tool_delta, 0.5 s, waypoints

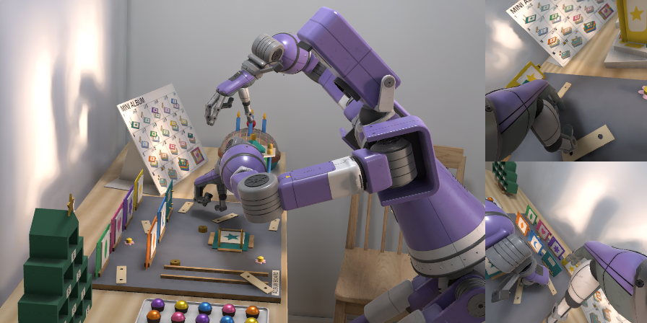R -6 482 2020, 0 100 0, -93 0 -37, 96, tips 15 -12 123, 23 106 124, 6 106 125, -10 40 66. L -49 731 1970, 0 100 0, 79 0 -62, 18, tips 17 -24 106, 17 -70 107, 6 -44 74, -10 -41 66. Base. Camera 763, 2 28 96, 100 -6 0

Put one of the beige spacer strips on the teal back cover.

R500500500t500500500i499500500m499500500r500500500 L517530488500500498499t500499500i500500500m500500501r500501500 B500500500
